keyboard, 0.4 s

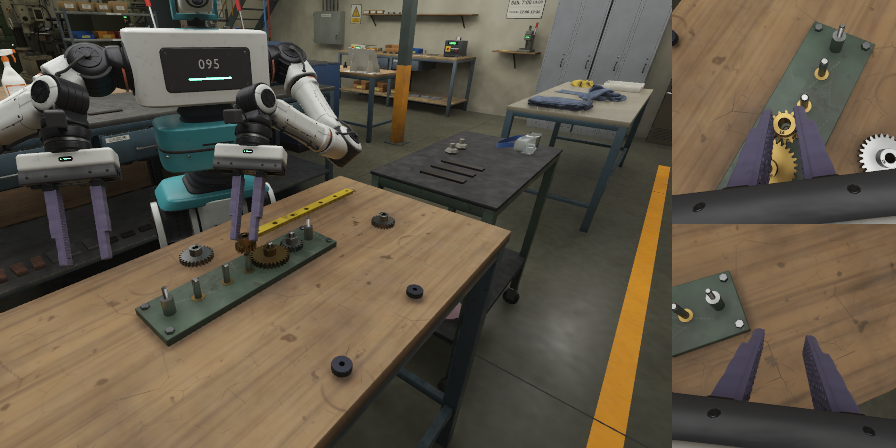R -395 332 496, 19 85 -49, -93 0 -36, 44. L -164 346 594, -5 82 -57, -100 0 8, 23. Base. Camera 443, 1 48 88, 100 -2 0

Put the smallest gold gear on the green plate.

L> f14 x22
